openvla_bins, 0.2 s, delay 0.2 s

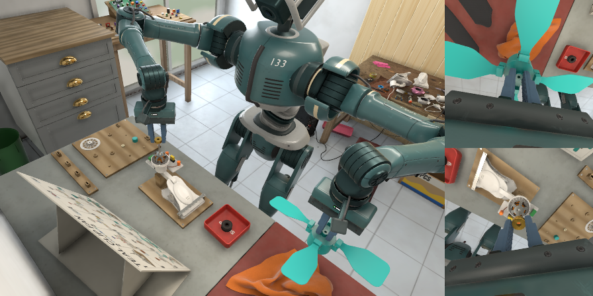R -199 -30 898, -7 74 66, -100 -2 -8, 23. L 225 181 631, -8 74 67, -74 -49 46, 13. Base. Camera 1615, 7 -74 -67

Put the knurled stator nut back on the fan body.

127 140 140 127 129 127 0 128 128 128 128 128 128 0 128 128 128
